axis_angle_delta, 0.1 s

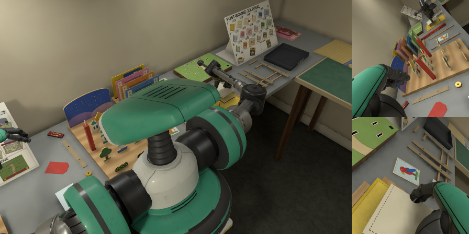R 454 -705 35, -1 0 -100, 0 -100 0, 83, tips 16 -2 125, 23 97 125, 6 94 125, -10 43 56, -22 42 51. L 485 291 260, 7 -26 -96, -24 93 -27, 96, tips 15 12 123, 21 -106 124, 4 -106 125, -13 -107 122, -28 -104 102. Base. Camera -331 274 992, 56 -47 -68, -65 -76 0

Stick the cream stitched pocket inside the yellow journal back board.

right position: -0.4 -0.1 -0.3; rotation: 0.08 -0.94 -0.34 1.5; gripper: 6.8; thumb: 0.0 1.2 0.1; index: 0.0 -1.0 0.1; middle: 0.0 -0.1 0.0; ring: 0.0 0.0 0.0; little: 0.1 -0.1 0.0
base: 0.0 0.0 0.0
